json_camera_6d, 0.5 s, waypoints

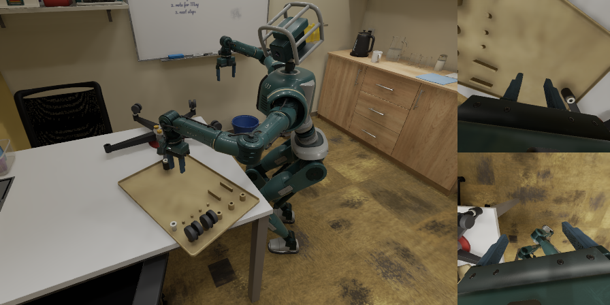R -16 -479 1608, 0 83 56, 77 -36 53, 110. L -205 60 1008, 1 83 56, -86 -28 42, 44. Base. Camera 733, -1 -83 -56
{"right": {"position": [-0.016, -0.479, 1.608], "rotation": [-0.635, -0.433, 0.640, 0.773, -0.355, 0.526], "gripper": 0.110}, "left": {"position": [-0.205, 0.060, 1.008], "rotation": [-0.509, 0.487, -0.710, -0.861, -0.283, 0.423], "gripper": 0.044}, "base": [0.000, 0.000, 0.000]}

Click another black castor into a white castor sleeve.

{"right": {"position": [-0.016, -0.479, 1.608], "rotation": [-0.635, -0.434, 0.640, 0.773, -0.356, 0.526], "gripper": 0.110}, "left": {"position": [-0.125, 0.124, 0.896], "rotation": [0.307, 0.537, -0.786, -0.952, 0.180, -0.249], "gripper": 0.052}, "base": [0.000, 0.000, 0.000]}
